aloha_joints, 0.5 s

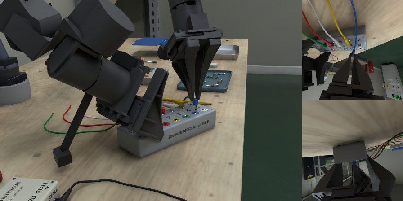R joints 10 6 134 -4 52 -32, 415 -148 32, 43 70 -57, -85 53 1, 65. L joints 39 47 52 49 81 -15, 480 -62 70, 29 -44 -85, 84 55 0, 8. Camera 608 -634 272, -33 88 -34, 94 33 -4
[0.685, 0.827, 0.914, 0.864, 1.413, -0.266, 0.11, 0.178, 0.097, 2.347, -0.069, 0.910, -0.550, 0.86]

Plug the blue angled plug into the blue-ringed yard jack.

[0.684, 0.832, 0.919, 0.857, 1.404, -0.266, 0.00, 0.178, 0.097, 2.347, -0.069, 0.910, -0.550, 0.73]
